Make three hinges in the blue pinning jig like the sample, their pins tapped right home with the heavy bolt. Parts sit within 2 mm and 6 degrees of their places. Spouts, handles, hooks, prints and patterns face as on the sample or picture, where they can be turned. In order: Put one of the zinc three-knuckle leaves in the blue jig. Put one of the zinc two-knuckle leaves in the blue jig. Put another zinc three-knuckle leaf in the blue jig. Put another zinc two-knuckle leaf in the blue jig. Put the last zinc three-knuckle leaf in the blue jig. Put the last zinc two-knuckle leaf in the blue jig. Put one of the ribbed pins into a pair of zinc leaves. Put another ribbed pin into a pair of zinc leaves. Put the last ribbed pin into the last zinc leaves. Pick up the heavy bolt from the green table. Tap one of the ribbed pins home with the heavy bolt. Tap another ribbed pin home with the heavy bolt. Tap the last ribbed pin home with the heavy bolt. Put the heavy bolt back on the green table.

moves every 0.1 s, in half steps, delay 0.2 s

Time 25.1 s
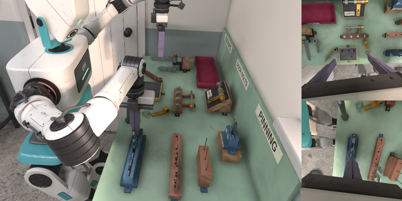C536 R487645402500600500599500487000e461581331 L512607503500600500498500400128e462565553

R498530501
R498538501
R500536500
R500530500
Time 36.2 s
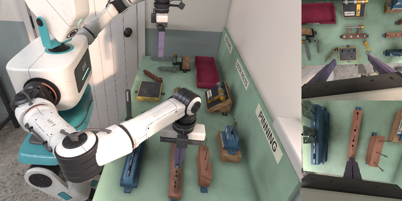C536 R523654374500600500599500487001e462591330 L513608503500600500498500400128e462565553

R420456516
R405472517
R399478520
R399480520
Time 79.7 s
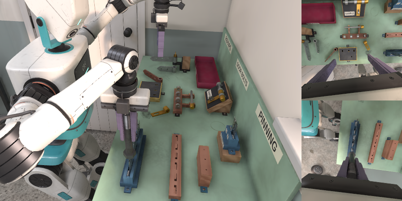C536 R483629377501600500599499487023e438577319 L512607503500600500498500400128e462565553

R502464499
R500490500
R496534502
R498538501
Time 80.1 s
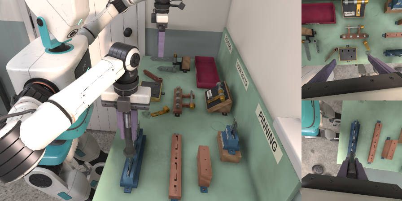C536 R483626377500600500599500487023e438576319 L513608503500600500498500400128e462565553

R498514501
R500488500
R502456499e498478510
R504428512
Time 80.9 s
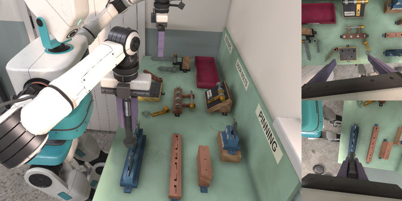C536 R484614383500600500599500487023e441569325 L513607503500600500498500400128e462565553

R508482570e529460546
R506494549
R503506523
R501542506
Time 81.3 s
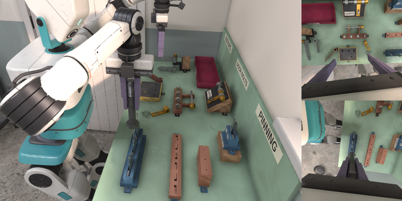C536 R485610396500600499599500487023e448561334 L513608503500600500498500400128e462565553

R498570501
R497552499
R497524499
R502490499
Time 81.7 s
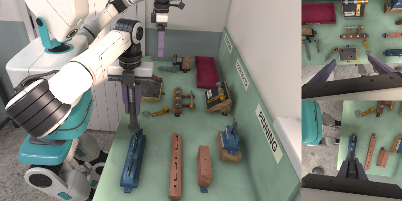C536 R485619397501600500599499487023e449564332 L512607503500600500498500400128e462565553

R502470499e495488507
R500502500e495498498
R496552500e503516489
R497552499e506516490
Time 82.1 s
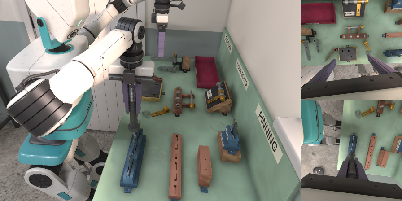C536 R486618397500600500599500487023e449563333 L513608503500600500498500400128e462565553

R499528498e503508496
R501490497e499498503
R503468496e498492505
R503500501
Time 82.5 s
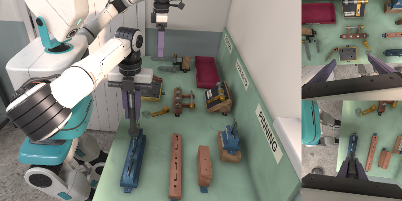C536 R485622397500600500599500487023e449565332 L513608503500600500498500400128e462565553

R496550502
R497550499
R499524498
R502490499e497492504
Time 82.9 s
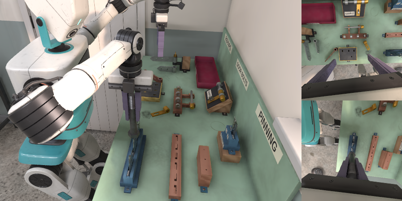C536 R485626397501600500599499487023e450566331 L512607503500600500498500400128e462565553

R502470499e494486506
R501498502e498498501
R496544502e503514494
R497544499e505514493
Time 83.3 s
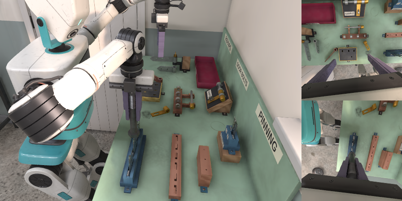C536 R486625397500600500599500487023e450566332 L513608503500600500498500400128e462565553

R499522498e503508496
R502488499e498498501
R502468499e496490505
R501492502e500496500
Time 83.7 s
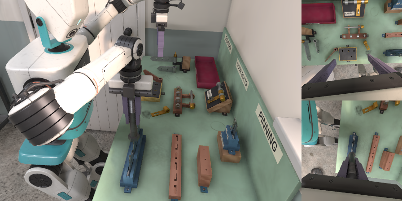C536 R485628397500600500599500487023e450567331 L513608503500600500498500400128e462565553

R496536502e504510495
R497538499
R499516498
R501488497
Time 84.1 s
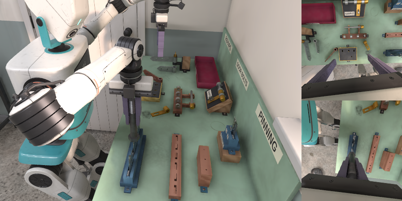C536 R485629397501600500599499487023e450567331 L512607503500600500498500400128e462565553

R503456501
R505428513
R502424529
R504436546e512458544
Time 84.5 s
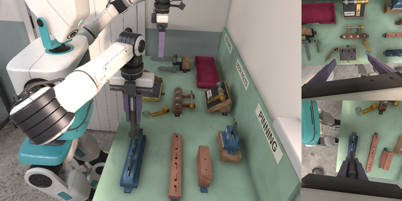C536 R486622398500600500599500487023e450564333 L513608503500600500498500400128e462565553

R508450557e517458552
R509466568e524464558
R508480570e526472557
R506494549e518484538
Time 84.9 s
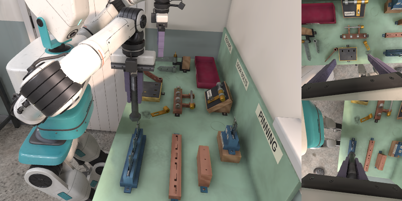C536 R487611410500600500599500487023e454556344 L513607503500600500498500400128e462565553

R505502522
hold
R500498500
hold
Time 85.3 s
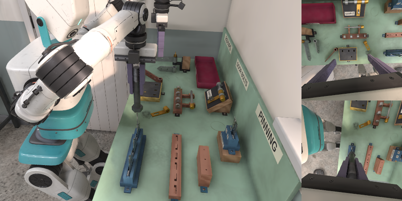C536 R488611417500600500599500487023e457554349 L513607503500600500498500400128e462565553

hold
R497536499
R497570499
R497554499
R498524501
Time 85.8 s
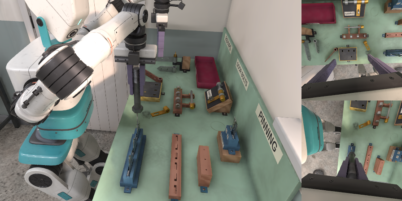C536 R488617417501600500599499487023e458556348 L512607503500600500498500400128e462565553

R500490500
R502470499e491490505
R500502500e497498499
R496552502e509512495
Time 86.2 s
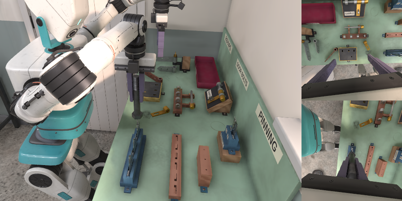C536 R488618417500600500599500487023e458556348 L513608503500600500498500400128e462565553

R498552501
R500526500
R502490499
R503468501
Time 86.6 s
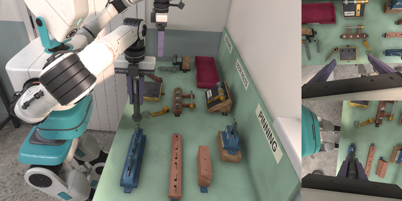C536 R488623417501600499599499487023e459557348 L512607503500600500498500400128e462565553

R501500502
R498548501
R499550498
R499524498
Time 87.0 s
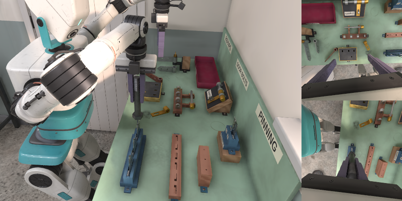C536 R488624417500600500599500487023e460559347 L512607503500600500498500400128e462565553

R502490499e495492503
R502468499e491486505
R500496500e498498501
R496544502e509512495
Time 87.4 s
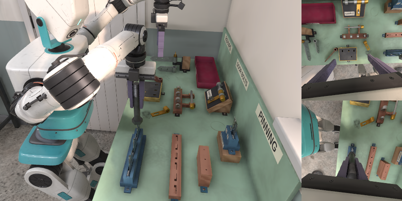C536 R488625417500600500599500487023e460558347 L513608503500600500498500400128e462565553

R500544500e510512497
R500520500
R502490499
R502468499
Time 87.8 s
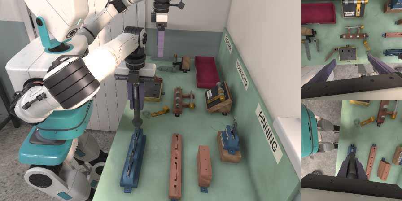C536 R488629417500600500599499487023e461559347 L512607503500600500498500400128e462565553

R501492502
R498534501
R499538498
R500516500
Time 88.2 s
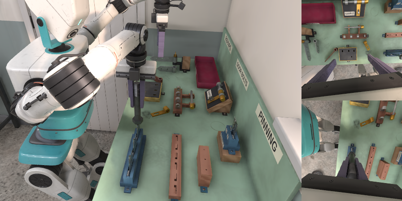C536 R488628417500600500599500487023e461560347 L512607503500600500498500400128e462565553

R502490499e494494501
R500462504e490484507
R490450537e499472532
R478460566e509468554
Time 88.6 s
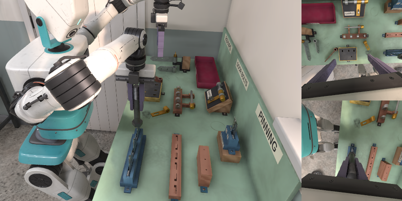C536 R488628417500600500599500487023e460559347 L513608503500600500498500400128e462565553

R484480551e508478541
R494492519e502492512
Re499500498
hold
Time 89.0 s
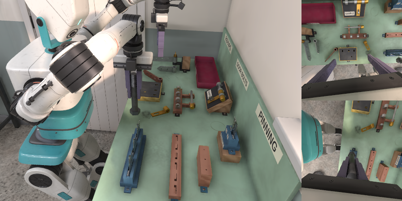C536 R485622427500600499599500487023e462554355 L513607503500600500498500400128e462565553

hold
R497490511
R493488522
R486506546
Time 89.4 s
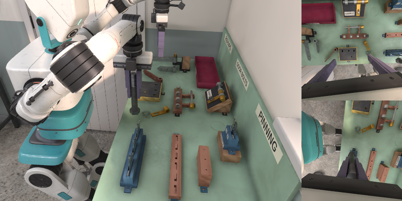C536 R485622427500600500599500487023e462554356 L513607503500600500498500400128e462565553

R478530569
R473546580e522492572
R474550582e522496575
R478562569e523506569
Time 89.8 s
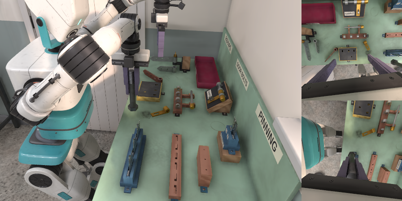C536 R482626438500600500599500487023e466552368 L513607503500600500498500400128e462565553

R483576552e524516558
R489586531e526524540
R498588513e526528527
R499570503e518524517
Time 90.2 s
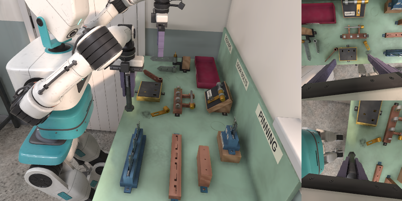C536 R477642452500600499599500487023e471556381 L513608503500600500498500400128e462565553

R499546498e512516510
R499526498e507510505
R502514499e505506504
R500504500e501502502
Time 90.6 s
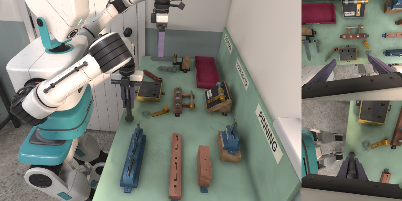C536 R477656453500600500599500487023e475560384 L513607503500600500498500400128e462565553

R500502500e498500501
Re498500501
hold
R500496500
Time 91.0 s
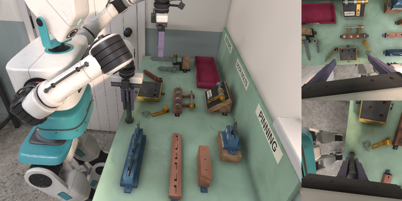C536 R477657453500600500599500487023e475560384 L513608503500600500498500400128e462565553

hold
hold
hold
R500500500500500500537
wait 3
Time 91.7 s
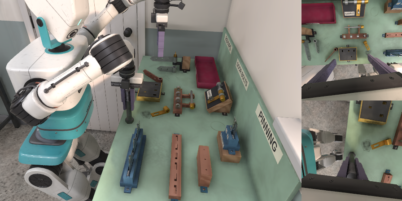C536 R477657453500600500599500487026e475560384 L513607503500600500498500400128e462565553

hold
hold
R500500500
R500490500
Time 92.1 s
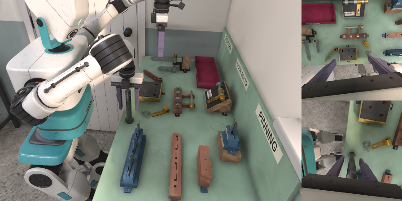C536 R477657453500600500599500487060e475560384 L513607503500600500498500400128e462565553

R500474500
R500446500
R500418500
R500400500
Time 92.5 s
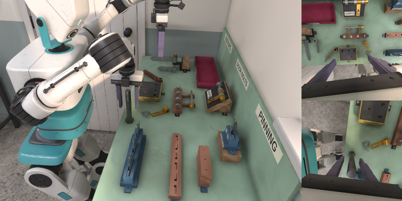C536 R477651453500600500599500487060e473558382 L513608503500600500498500400128e462565553

R497396499
R478406498e468464490
R458420498e464462492
R453446498
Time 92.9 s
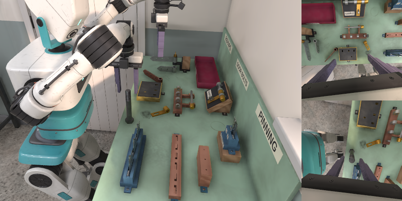C536 R475629453500600500599500487060e467551379 L513608503500600500498500400128e462565553

R461470496
R478488498
R493498499
hold
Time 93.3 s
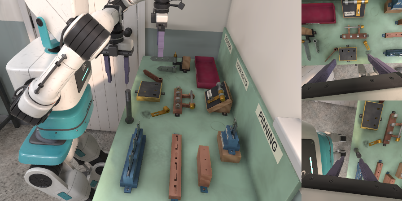C536 R467620452500600500599500487060e462547377 L513608503500600500498500400128e462565553

hold
R500500500
hold
hold
